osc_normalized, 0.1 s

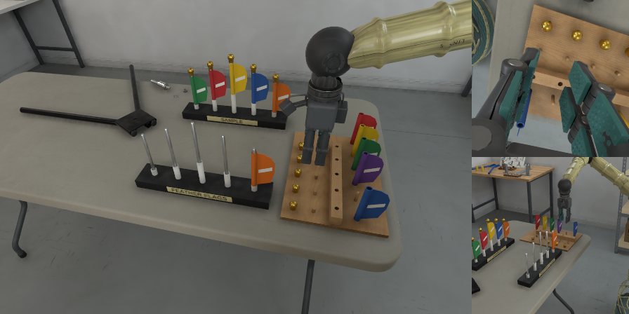R 618 -243 950, 0 -1 -100, 75 -66 1, 34. Camera 235 129 1394, 68 -31 -66, -45 -89 -5

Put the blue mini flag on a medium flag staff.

[-0.108, -0.107, -0.013, 0.004, -0.002, 0.000, 0.40]
